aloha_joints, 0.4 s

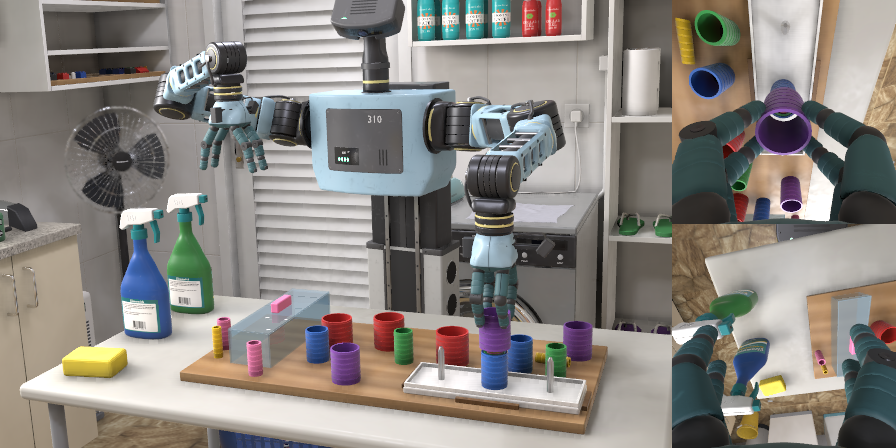R joints 113 52 -83 118 115 -105 -20, 373 -171 1168, 0 0 -100, 0 100 0, 112, tips 19 -66 131, 19 66 131, -19 66 131, -19 -66 131. L joints 99 55 -112 55 -78 81 8, 551 486 980, 0 1 -100, 98 18 0, 30, tips 19 23 130, 19 -24 131, -19 -25 131, -19 24 131. Torso joints 734. Base. Camera 1773 978 1414, -82 -53 -21, -53 85 -4
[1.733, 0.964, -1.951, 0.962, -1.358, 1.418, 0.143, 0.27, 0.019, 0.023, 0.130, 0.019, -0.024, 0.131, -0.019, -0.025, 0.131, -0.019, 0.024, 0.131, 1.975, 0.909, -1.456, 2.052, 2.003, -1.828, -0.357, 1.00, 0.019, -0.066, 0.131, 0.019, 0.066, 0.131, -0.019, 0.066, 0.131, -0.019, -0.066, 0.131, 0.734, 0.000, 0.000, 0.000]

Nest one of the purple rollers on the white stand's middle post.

[1.701, 0.953, -1.946, 0.936, -1.340, 1.401, 0.126, 0.14, 0.019, 0.013, 0.128, 0.019, -0.008, 0.126, -0.019, -0.008, 0.126, -0.019, 0.007, 0.126, 1.975, 0.910, -1.456, 2.052, 2.003, -1.828, -0.357, 1.00, 0.019, -0.066, 0.131, 0.019, 0.066, 0.131, -0.019, 0.066, 0.131, -0.019, -0.066, 0.131, 0.734, 0.000, 0.000, 0.000]
